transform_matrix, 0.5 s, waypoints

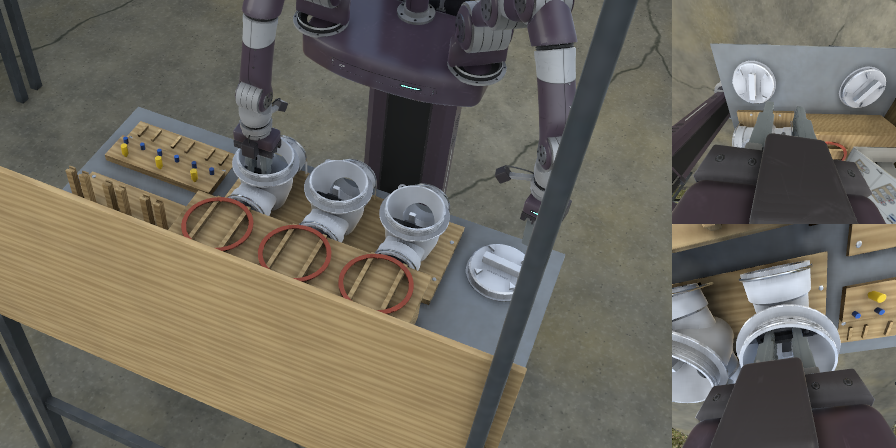R 364 -200 144, -2 0 -100, 1 -100 0, 25. L 408 433 282, 0 0 -100, 99 -17 0, 30. Base. Camera 1574 491 1559, -61 -25 -76, -41 91 3
right matrix: 1.000 0.006 -0.016 0.364 0.006 -1.000 0.003 -0.200 -0.016 -0.003 -1.000 0.144; gripper: 0.025
left matrix: 0.165 0.986 0.003 0.408 0.986 -0.165 0.002 0.433 0.003 0.003 -1.000 0.282; gripper: 0.030
base: 0.000 0.000 0.000

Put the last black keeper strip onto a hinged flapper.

right matrix: 1.000 0.006 -0.016 0.364 0.006 -1.000 0.003 -0.201 -0.016 -0.003 -1.000 0.143; gripper: 0.040
left matrix: 0.165 0.986 0.003 0.408 0.986 -0.165 0.003 0.433 0.003 0.002 -1.000 0.282
